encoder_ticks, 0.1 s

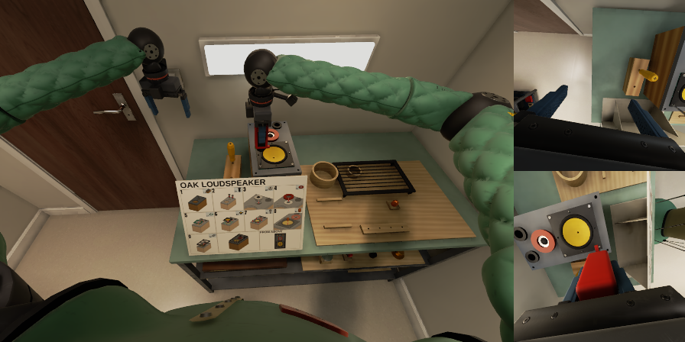R joints 81 24 -82 112 82 -98 -15, 646 67 343, 1 -1 -100, -98 -21 -1, 42. L joints 72 65 -68 113 84 -97 46, 705 392 356, 0 0 -100, 0 -100 0, 110. Torso joints 828. Base. Camera 139 15 781, 62 8 -78, 13 -99 0
2964,2321,1116,3327,2986,939,1878,42,2862,2786,1273,3329,3009,940,2569,110,828,0,0,2048

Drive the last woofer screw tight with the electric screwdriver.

2961,2321,1113,3326,2983,940,1883,32,2863,2785,1273,3327,3009,939,2569,110,828,0,0,2048
